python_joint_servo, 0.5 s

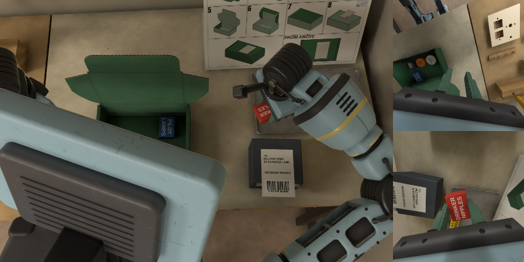R joints 134 61 -84 106 -80 103 -66, 489 -330 116, 1 1 -100, 92 39 1, 41. L joints 145 40 -82 110 -65 104 -136, 434 166 202, 0 -1 -100, 50 87 0, 30. Torso joints 326. Base. Camera 133 -169 978, 33 1 -94, 0 -100 -1
right.servo_j([2.338, 1.063, -1.475, 1.855, -1.401, 1.792, -1.156])
right.gripper.move(0.041)
left.servo_j([2.539, 0.697, -1.429, 1.916, -1.135, 1.822, -2.368])
left.gripper.move(0.030)
torso.move(0.326)
base.move(0.000, 0.000, 0.000)

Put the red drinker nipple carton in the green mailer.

right.servo_j([2.377, 0.829, -1.434, 2.053, -1.270, 1.757, -1.368])
right.gripper.move(0.035)
left.servo_j([2.542, 0.697, -1.427, 1.913, -1.133, 1.825, -2.368])
torso.move(0.325)
